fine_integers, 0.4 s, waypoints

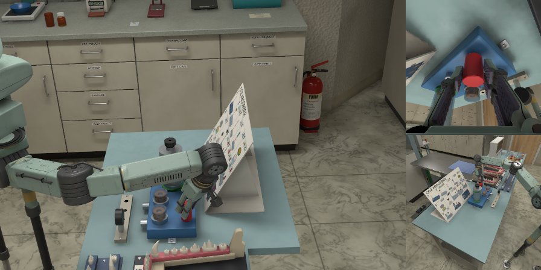R 753 178 91, -43 12 -89, -25 -97 -1, 35. Base. Camera 1444 -910 1090, -43 75 -50, 87 49 -3
75312,17795,9056,-29683,3789,7018,3462,0,0,0

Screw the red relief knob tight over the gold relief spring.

75313,17791,9055,-29684,3805,7009,4951,2,2,0
